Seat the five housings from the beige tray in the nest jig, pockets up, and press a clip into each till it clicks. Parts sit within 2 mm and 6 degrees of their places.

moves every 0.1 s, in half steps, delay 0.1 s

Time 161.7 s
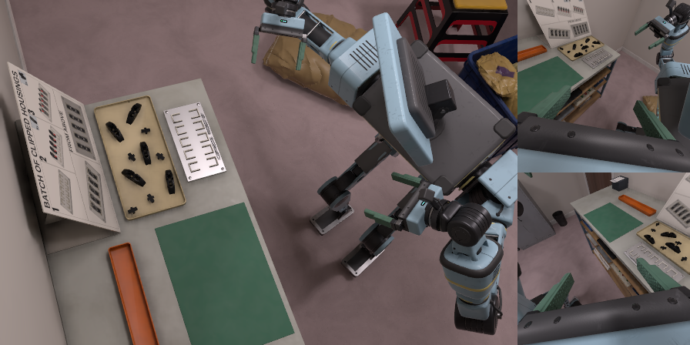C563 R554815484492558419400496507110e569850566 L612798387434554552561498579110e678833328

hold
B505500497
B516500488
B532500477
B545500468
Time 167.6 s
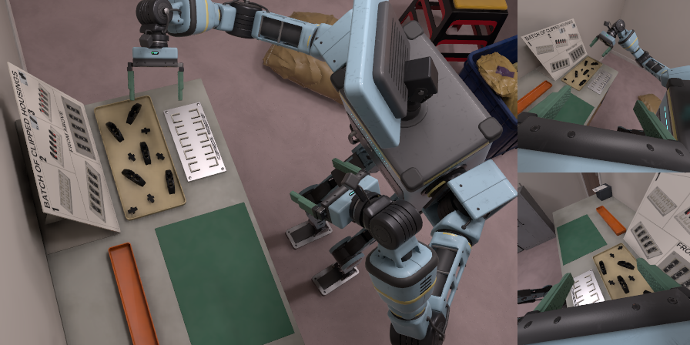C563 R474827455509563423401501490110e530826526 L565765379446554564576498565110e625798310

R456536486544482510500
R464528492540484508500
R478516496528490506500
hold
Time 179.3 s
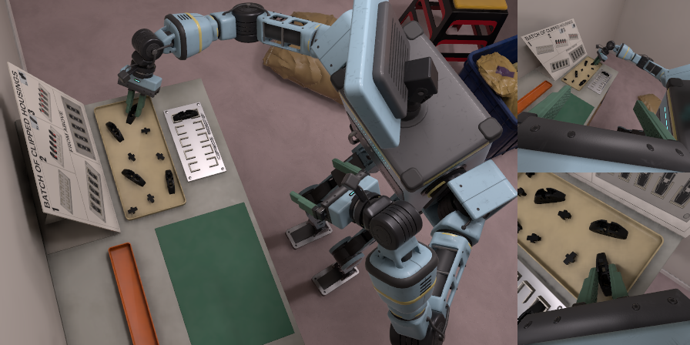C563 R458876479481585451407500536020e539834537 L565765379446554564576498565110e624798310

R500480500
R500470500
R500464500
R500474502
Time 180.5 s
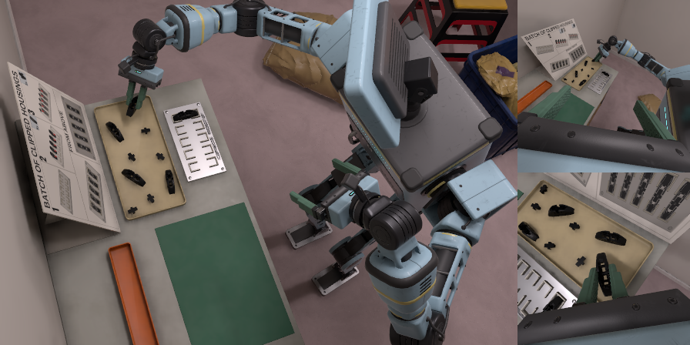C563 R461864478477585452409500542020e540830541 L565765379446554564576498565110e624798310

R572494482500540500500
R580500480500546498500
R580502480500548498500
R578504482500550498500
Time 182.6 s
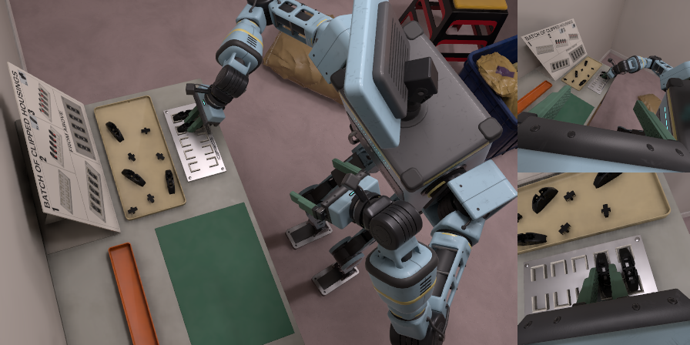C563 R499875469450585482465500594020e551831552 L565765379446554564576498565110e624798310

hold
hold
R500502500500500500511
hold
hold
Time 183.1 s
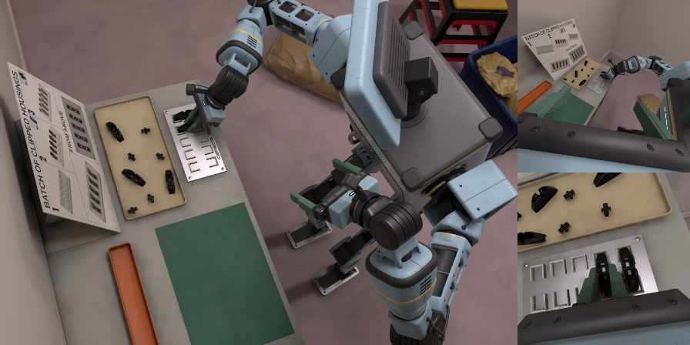C563 R499875469450584482465500594026e551831552 L565765379446554564576498565110e625798310

hold
R500488500
R500466500500502500500
R482452500500512500500
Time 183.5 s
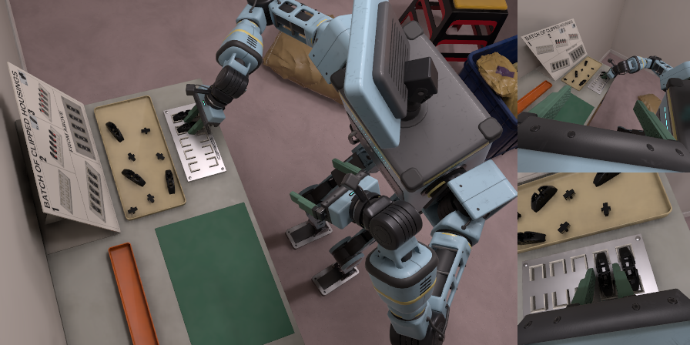C563 R499873469450584482466500594030e550830552 L565765379446554564576498565110e624798310

R452452498500530500500
R428464494500544500500
R418480492500552500500
R416492492500556500508e450528412
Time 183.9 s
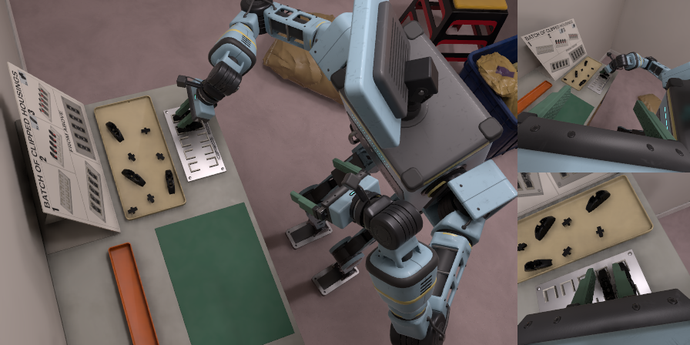C563 R488864468447584494490500599030e542838538 L565765379446554564576498565110e624798310

R420498492500556500500e448496422
R422500494502556502500e448474428
R422500494502556502500e450464428
R422504492500556502500e452460424
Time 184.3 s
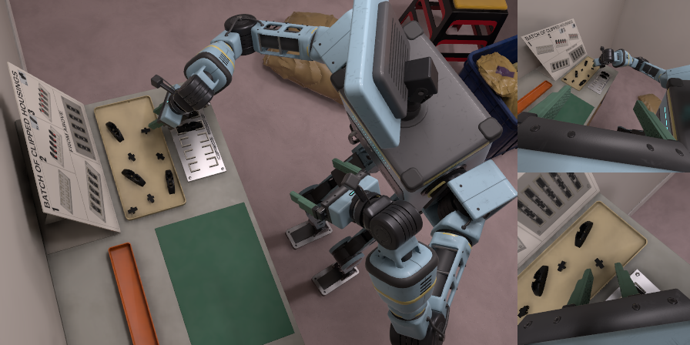C563 R472864467448584514526500596038e534836526 L565765379446554564576498565110e625798310

R420504492500556502500e456456416
R424506492500552500500e462456412
R430510492500544500500e470458412
R440516492502536502500e480464416
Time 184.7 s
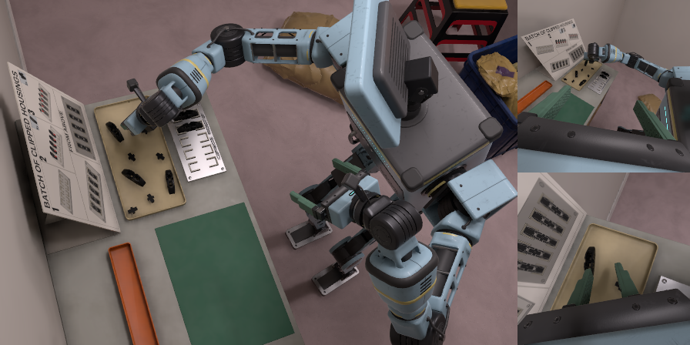C563 R453865465460584536566499575038e523825503 L565765379446554564576498565110e625798310

R460524496500526502500e490478438
R478530498500516502500e498496462
R490522502
R498508500
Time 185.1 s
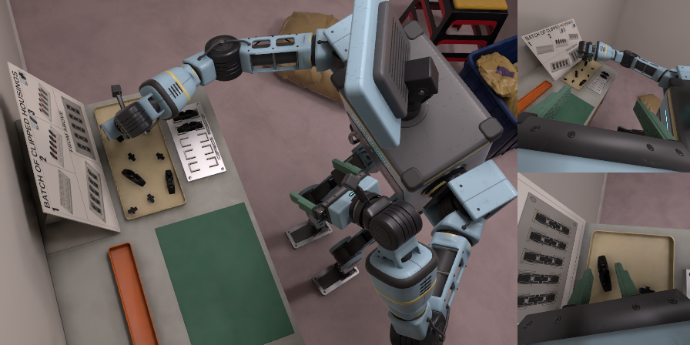C563 R446869464466583543578499563038e521823493 L565765379446554564576498565110e625798310

hold
hold
R498514500500500500497
R496524500500498500500
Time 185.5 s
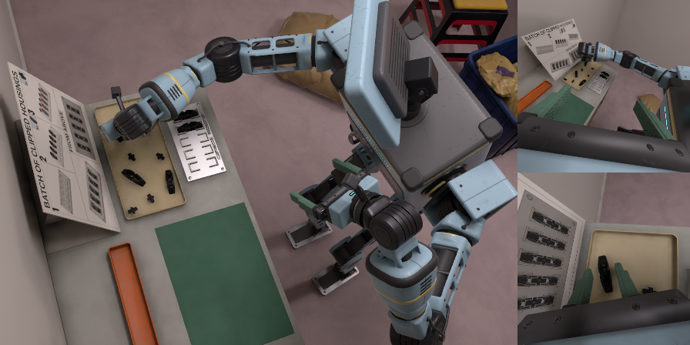C563 R446870465465583543578500563038e521823493 L565765379446554564576498565110e625798310

R496528500
R498522502
R500514500
R500508500
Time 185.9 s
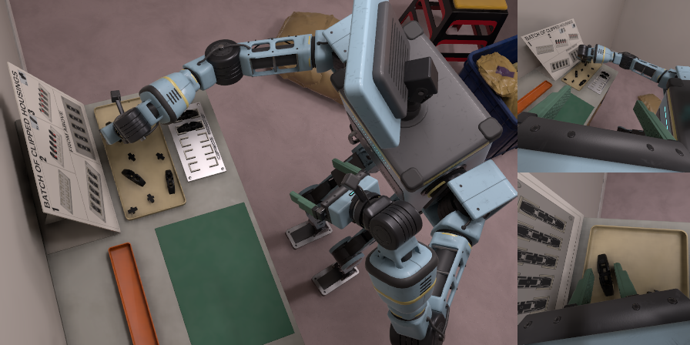C563 R445875465465583543577500563035e522825492 L565765379446554564576498565110e625798310

hold
hold
R500500500500500500476
hold
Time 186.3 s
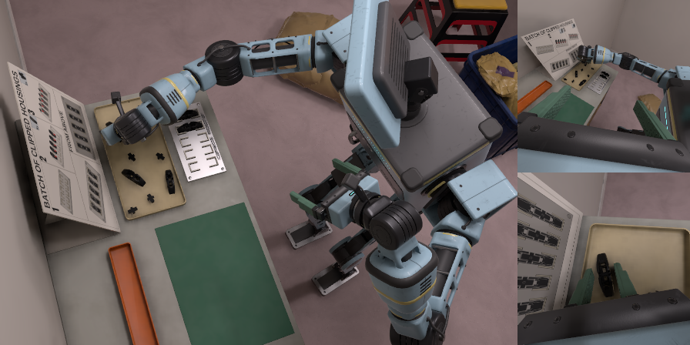C563 R445876465465583543577500564035e522825492 L565765379446554564576498565110e625798310

hold
hold
R500498500
R500490500
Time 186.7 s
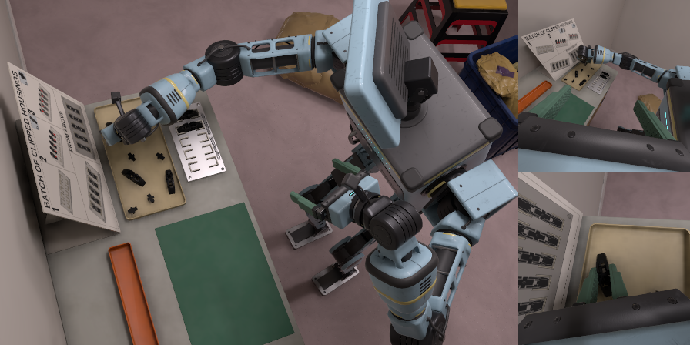C563 R445876465465583543577500564020e522825492 L565765379446554564576498565110e625798310

R500480500
R500470500
R500464500
R500474500
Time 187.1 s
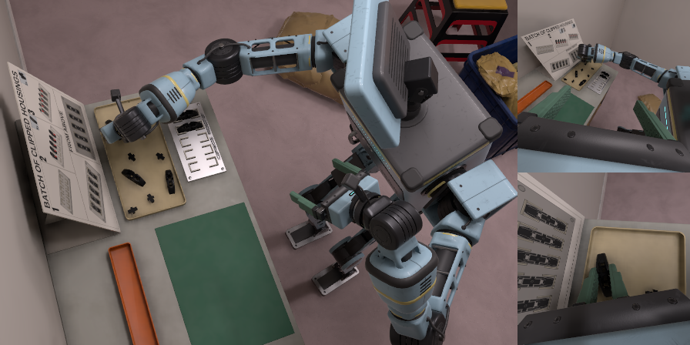C563 R445871465465583543577500564019e521823493 L565765379446554564576498565110e625798310

hold
hold
hold
R508480500500496500500
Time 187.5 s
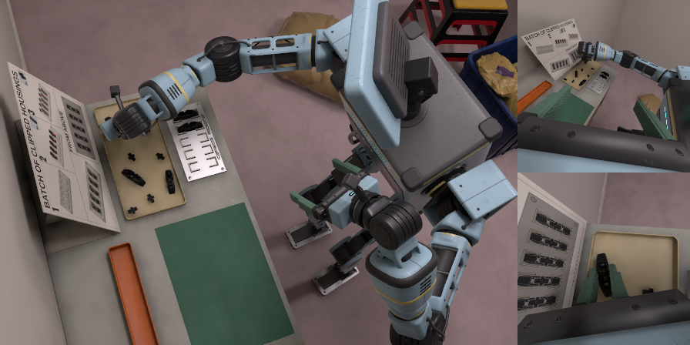C563 R445869465465583543577500563019e521822493 L565765379446554564576498565110e625798310

R518464500500488500500
R538468498498478500500
R558484498500468500500
R572494496500458500500
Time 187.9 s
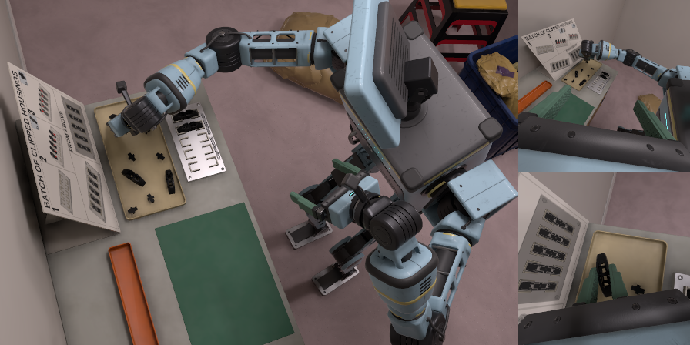C563 R451863464460583538569501573019e521822501 L565765379446554564576498565110e625798310

R580500494500450498500
R582502494500448498500
R582504494500446500500
R582504492500444500500
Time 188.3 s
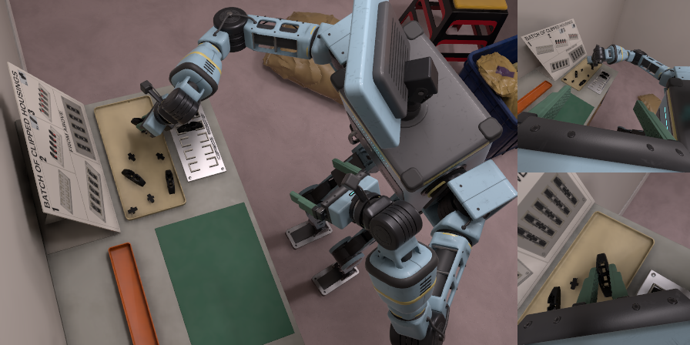C563 R471863462447583518533500594019e528823524 L565765379446554564576498565110e625798310

R582504490500444498500
R584506490500446498500
R588508492500444500500
R588510492500448500500e532476556
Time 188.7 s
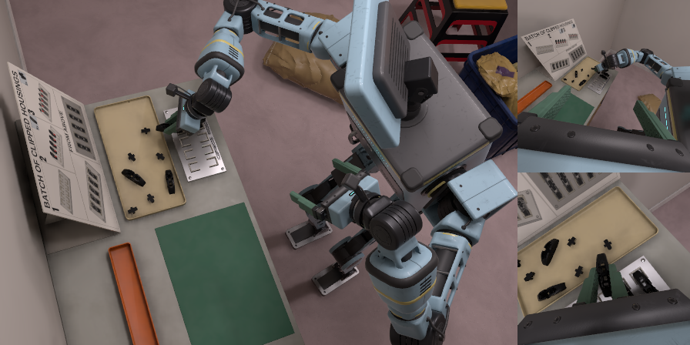C563 R489864460445583495492500600019e535820538 L565765379446554564576498565110e625798310

R584516492500454500500
R562526492500464498500
R532536496500480498500
R508530498500492500500
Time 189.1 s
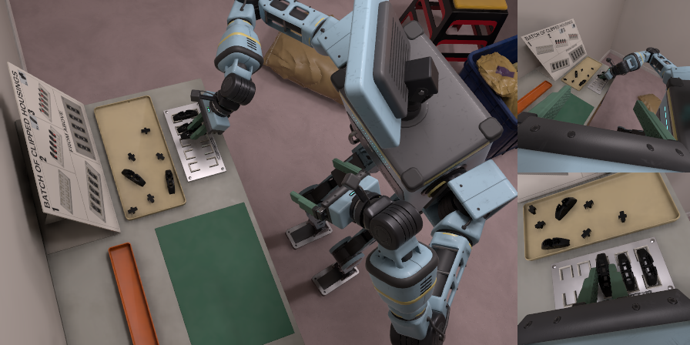C563 R502868459448584482467500595019e539818545 L565765379446554564576498565110e625798310

R502516500500496500500
R500502500
hold
hold
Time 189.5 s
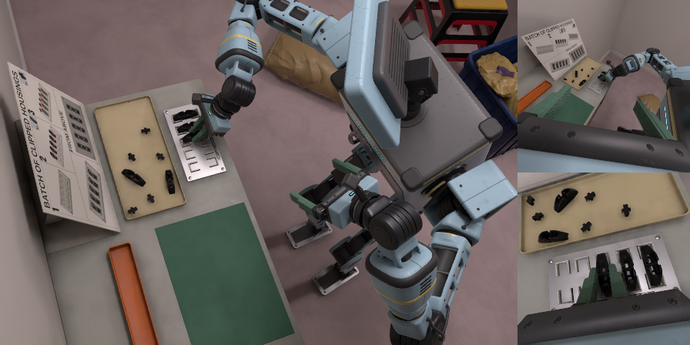C563 R503871459449584481465500594019e540819546 L565765379446554564576498565110e625798310

R498504500
R498510500
R500514500500502500500
R500516500
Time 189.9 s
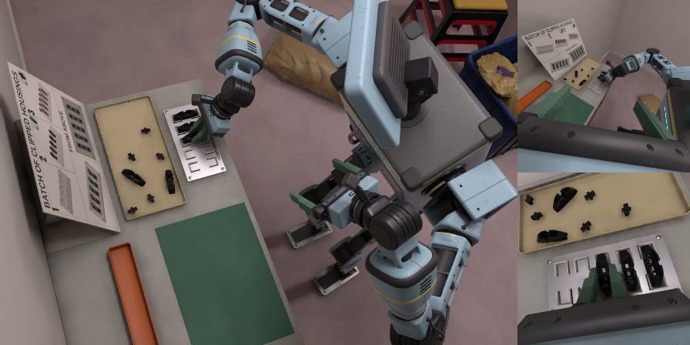C563 R503872459449584481466500594019e540819545 L565765379446554564576498565110e625798310

R500514500
R500510500
R500506500
hold
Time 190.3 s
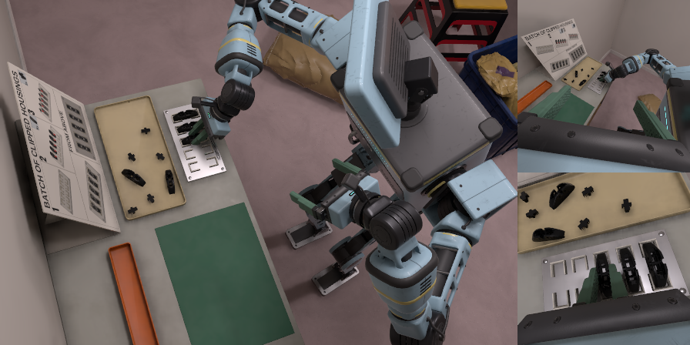C563 R503875459448584481466500594019e540820545 L565765379446554564576498565110e625798310

hold
R500502500500500500511
hold
hold
hold
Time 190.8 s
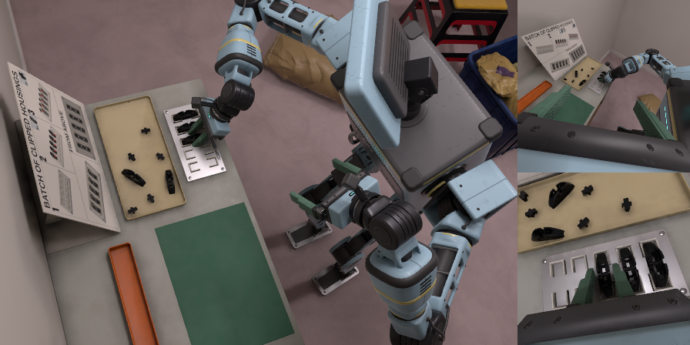C563 R503875459448584481466500594030e540820545 L565765379446554564576498565110e625798310

R500494500
R500474500
R494456496500504500500
R474450482500516500500
R450456464500532500500
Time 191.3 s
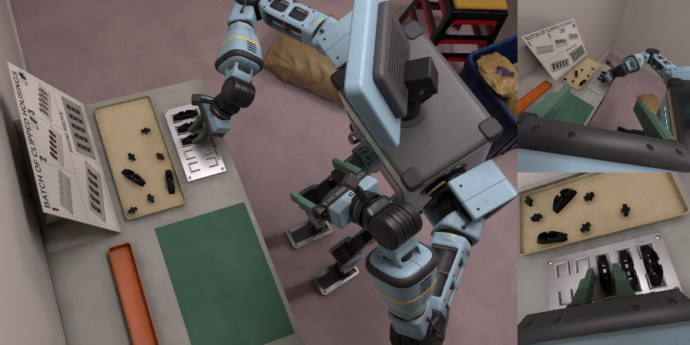C563 R501868458448584483468500595030e538820542 L565765379446554564576498565110e625798310

R430472448500544500500e444524402
R420488440500552498508e445524384
R418496438500554500500e453522376
R420500440500554500500
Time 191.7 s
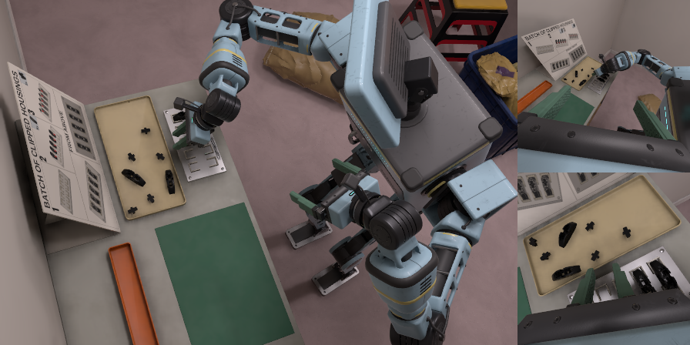C563 R486863447446584501502500600039e526825519 L565765379446554564576498565110e624798310

R424502440500554500500
R426504440500552500500e479484374
R432510444500544500500e489474384
R438512452500534502500
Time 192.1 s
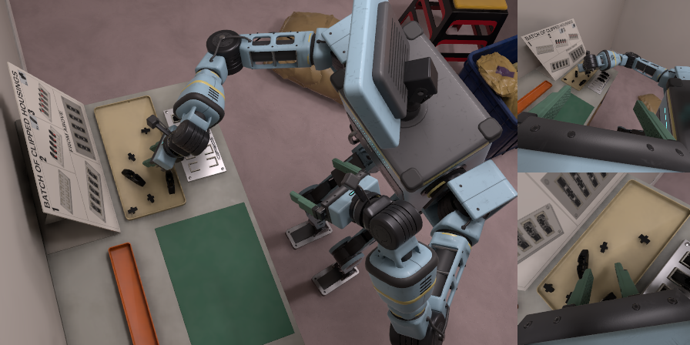C563 R471864436450584520536500593038e522824498 L565765379446554564576498565110e624798310

R460524470500522502500
R480532486500514502500
R492524496
hold
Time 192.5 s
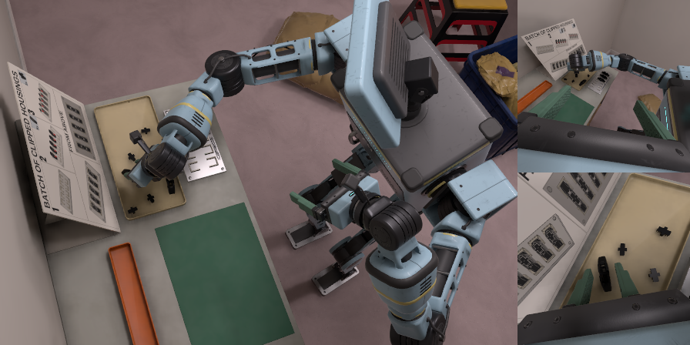C563 R462868429454584529554500584038e522823481 L565765379446554564576498565110e625798310

hold
R498512498498500500497
R496524498
R498528498500498500500
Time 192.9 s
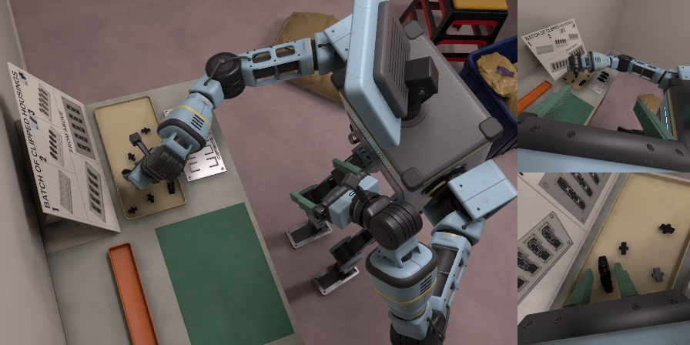C563 R461871428454584529554501584035e523824480 L565765379446554564576498565110e625798310

R500524500
R500518500
hold
R500502500
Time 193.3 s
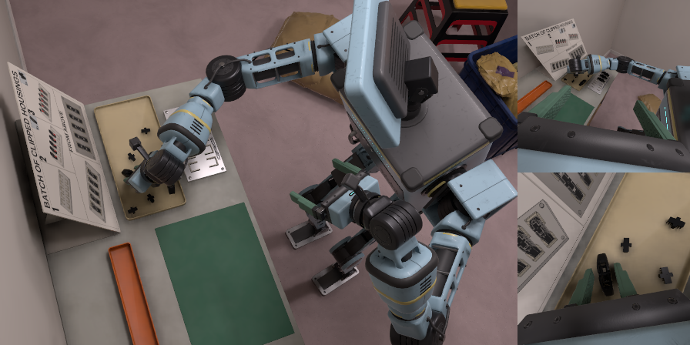C563 R461876428454584529553500585035e523826480 L565765379446554564576498565110e625798310

R500500500500500500476
hold
hold
hold
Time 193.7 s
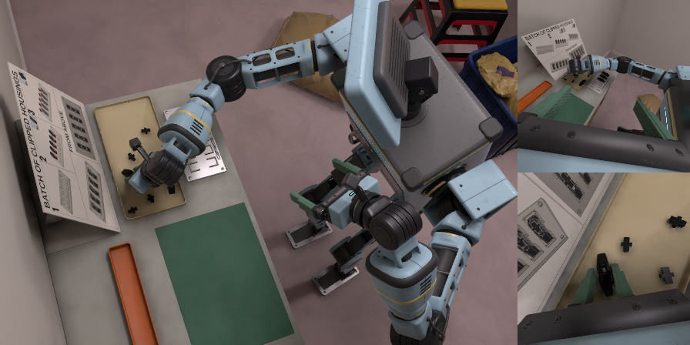C563 R461876428454584529553500585020e523826480 L565765379446554564576498565110e625798310

hold
R500492500
R500482500
R500468500
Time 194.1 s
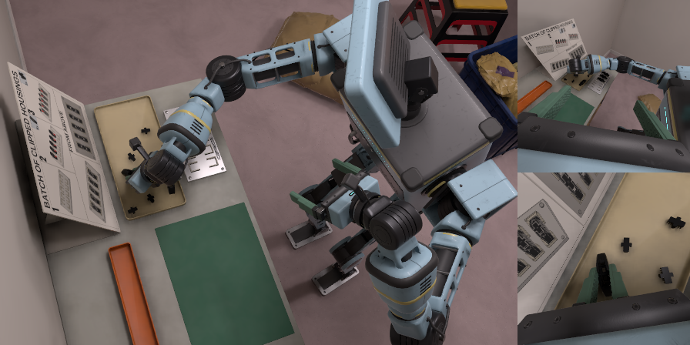C563 R461874428454584529553500585020e523825480 L565765379446554564576498565110e625798310

R500464500
R500476500
R500492500
hold
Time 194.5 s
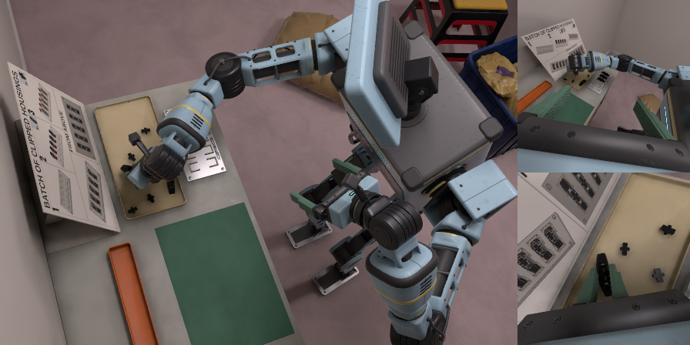C563 R461869428454584529553500585019e522823480 L565765379446554564576498565110e625798310

R500500500
R502496500
R506482504500496500500
R512466508500492500500
R536470520500480500500
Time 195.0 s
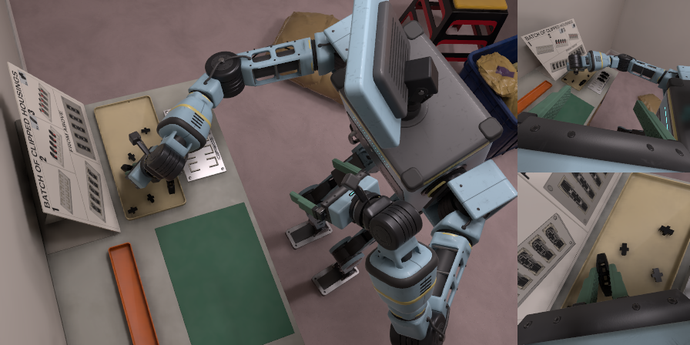C563 R462866429453584528551500586019e522822483 L565765379446554564576498565110e625798310

R560484530500468500500
R576496540500458500500
R582500542500452500500
R584504542502448498500
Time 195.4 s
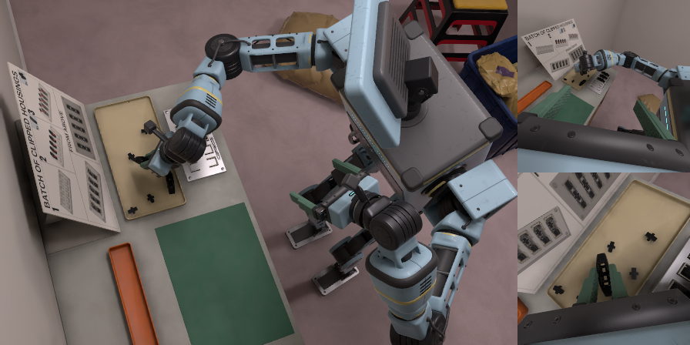C563 R476863435447584514528501596019e522823505 L565765379446554564576498565110e625798310

R584504540502446498500
R586506540500448500500
R586510540500450500500
R580514538500456498500e534482584
